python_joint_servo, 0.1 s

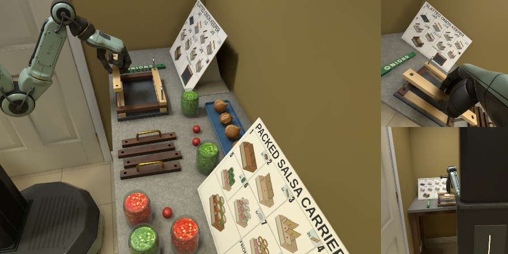R joints -23 10 135 -11 -109 10, 507 159 156, 0 -1 -100, 100 9 0, 20, tips 19 37 148, 31 76 150, 8 76 149, -14 51 67. Torso joints 668. Base. Camera 651 -786 711, 12 72 -68, 99 -14 2
arm.servo_j([-0.399, 0.168, 2.365, -0.197, -1.905, 0.178])
arm.gripper.move(0.020)
arm.move_thumb(0.019, 0.037, 0.148)
arm.move_index(0.031, 0.076, 0.150)
arm.move_middle(0.008, 0.076, 0.149)
arm.move_ring(-0.014, 0.051, 0.067)
torso.move(0.668)
base.move(0.000, 0.000, 0.000)

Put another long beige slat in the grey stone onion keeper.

arm.servo_j([-0.399, 0.150, 2.361, -0.192, -1.878, 0.187])
arm.gripper.move(0.005)
arm.move_thumb(0.023, 0.065, 0.138)
arm.move_index(0.029, 0.062, 0.145)
arm.move_middle(0.007, 0.063, 0.143)
arm.move_ring(-0.014, 0.051, 0.068)
